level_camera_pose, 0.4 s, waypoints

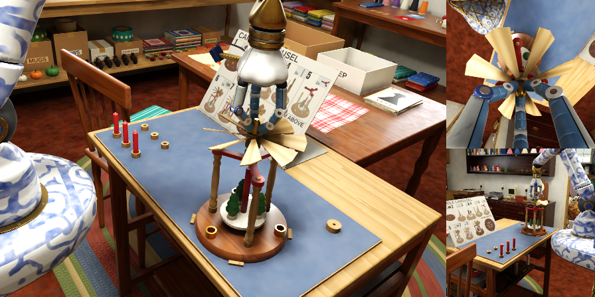R 89 338 646, 2 100 1, 84 -2 54, 9, tips 0 -12 145, 11 6 147, -12 7 146. Base. Camera 606, 4 52 85, 100 -9 0
R522584411502600501584498554009t500500500i500500500m500500500 B500500500

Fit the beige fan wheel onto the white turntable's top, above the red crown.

R522585411502600501584498554007t500514492i478488485m522488486
